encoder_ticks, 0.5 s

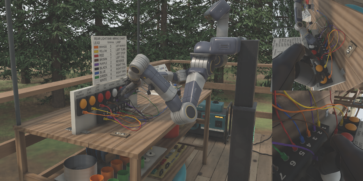R joints 9 62 -72 64 42 -44 -59, 673 43 132, 79 -16 -60, 0 97 -26, 0, tips 16 36 124, 16 58 124, 7 45 63, -10 43 56, -22 42 51. L joints 83 53 -30 91 95 -110 -108, 401 441 286, 71 0 -71, 1 100 0, 13, tips 15 -27 124, 15 -67 126, 6 -44 74, -10 -41 66, -21 -39 59. Torso joints 646. Base. Camera -224 1534 556, 45 -87 -20, -89 -46 0
2155,2759,1229,2780,2529,1552,1380,0,16,36,124,16,58,124,7,45,63,-10,43,56,-22,42,51,2990,2648,1709,3088,3133,791,818,13,15,-27,124,15,-67,126,6,-44,74,-10,-41,66,-21,-39,59,646,0,0,2048

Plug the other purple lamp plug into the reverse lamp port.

2140,2771,1237,2743,2550,1564,1358,0,19,61,113,21,35,113,7,45,63,-10,43,56,-21,42,51,2990,2648,1709,3089,3133,791,818,13,15,-27,124,15,-67,126,6,-44,74,-10,-41,65,-21,-38,59,646,0,0,2048
